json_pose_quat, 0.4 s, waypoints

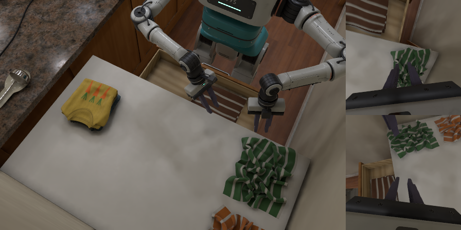R 476 115 931, 5 50 -86, 94 -32 -13, 30. L 478 332 955, 14 18 -97, -40 91 12, 30. Base. Camera 1093 274 2121, -38 -22 -90, -49 87 0
{"right": {"position": [0.476, 0.115, 0.931], "rotation": [0.198, -0.794, -0.548, -0.170], "gripper": 0.030}, "left": {"position": [0.478, 0.332, 0.955], "rotation": [0.086, -0.198, 0.973, 0.077], "gripper": 0.030}, "base": [0.000, 0.000, 0.000]}

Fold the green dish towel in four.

{"right": {"position": [0.473, 0.192, 0.898], "rotation": [0.221, -0.784, -0.511, -0.274]}, "left": {"position": [0.599, 0.349, 0.926], "rotation": [0.242, -0.043, 0.969, 0.014]}}
